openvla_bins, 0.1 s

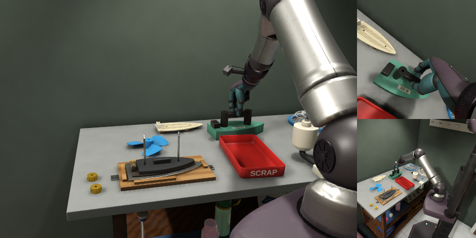R 215 -28 1138, -1 95 32, -26 -32 91, 16, tips 15 31 124, 23 63 126, 7 63 124, -10 42 56, -22 41 51. Base. Camera 426, 1 -95 -32

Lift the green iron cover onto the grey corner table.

128 129 128 128 128 128 41 128 122 130 128 132 129 128 131 129 128 128 128 128 128 128 128 128 128
